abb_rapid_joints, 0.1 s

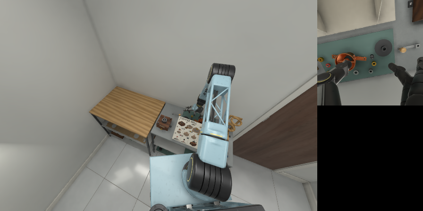R joints 23 66 -2 91 9 22 -79, 697 -284 162, 2 1 -100, 68 73 3, 105, tips 0 -65 176, 30 124 157, 0 63 178, -30 122 159. Torso joints 860. Base. Camera 17 196 1187, 64 -5 -77, -8 -100 0
MoveAbsJ [22.8,65.8,-2.3,91.2,8.9,22.4,-78.8], vmax, fine, tool0;
g_MoveTo 104.7;
Set_thumb [0.0,-65.0,175.8];
Set_index [30.3,124.2,157.2];
Set_middle [0.0,63.0,178.0];
Set_ring [-30.3,122.4,159.1];
Set_torso [859.9];
Set_base [0.0,0.0,0.0];

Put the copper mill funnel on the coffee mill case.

MoveAbsJ [27.1,66.7,-2.4,90.0,9.3,22.8,-82.9], vmax, fine, tool0;
g_MoveTo 105.5;
Set_thumb [0.0,-66.1,175.7];
Set_index [30.3,124.1,157.6];
Set_middle [0.0,63.4,178.0];
Set_ring [-30.3,125.6,155.9];
Set_base [-0.1,0.0,0.0];
